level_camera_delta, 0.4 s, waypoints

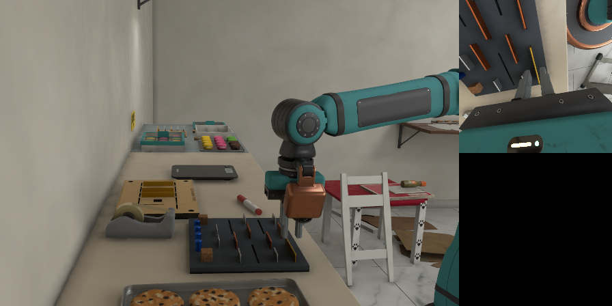R 135 343 887, 0 100 0, 100 0 9, 18. Base. Camera 404, 1 20 98, 100 -3 0

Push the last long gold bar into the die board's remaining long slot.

R499530502 B500500500
